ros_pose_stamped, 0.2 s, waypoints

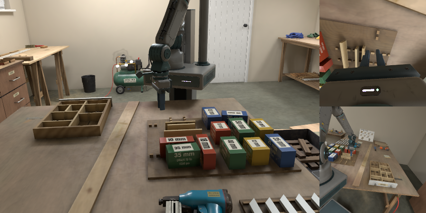R 514 138 108, 0 0 -100, -76 -65 0, 19. Base. Camera 1479 576 485, -86 -39 -34, -41 91 -3
pose: {position: {x: 0.5140, y: 0.1378, z: 0.1084}, orientation: {x: 0.907, y: -0.421, z: -0.001, w: 0.001}}
gripper: {position: 0.0188}
base: {forward: 0.0000, left: 0.0000, turn_left: 0.000}

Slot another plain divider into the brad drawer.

pose: {position: {x: 0.5109, y: 0.2195, z: 0.0949}, orientation: {x: 0.857, y: -0.516, z: -0.001, w: 0.002}}
base: {forward: 0.0000, left: 0.0000, turn_left: 0.001}
